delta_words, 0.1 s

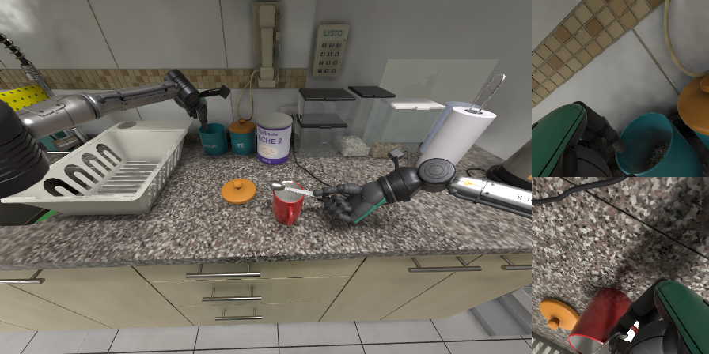R 129 314 313, -98 0 20, 1 100 1, 0, tips 14 42 123, 17 52 125, 7 45 63, -10 43 56, -22 42 51. L -223 264 631, -6 96 28, 20 29 -94, 15, tips 15 -26 124, 15 -68 125, 6 -44 74, -10 -40 66, -21 -39 60. Camera 1305, 0 63 77, 100 0 0

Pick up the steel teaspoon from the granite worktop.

R up 1 near 1 tipaway 0t515531483i506470483m500500500r500500500l501499500 L left 1 down 7 away 1 tipaway 1 open 1t500500500i499500500m500500500r500500500l500500500
